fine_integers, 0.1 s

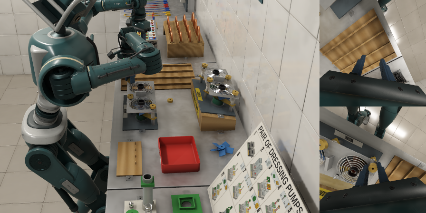R 288 129 102, 0 -1 -100, -59 81 -1, 25. L 347 350 177, -1 0 -100, -66 75 1, 42. Base. Camera 224 -1543 942, 10 86 -51, 99 -12 0
28757,12923,10246,9770,-29850,196,2471,34701,35020,17743,11115,-29324,-98,4158,0,0,0

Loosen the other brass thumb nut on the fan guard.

28974,13192,10446,17107,-26472,250,0,34725,35073,17684,11112,-29318,-93,4158,-1,11,2
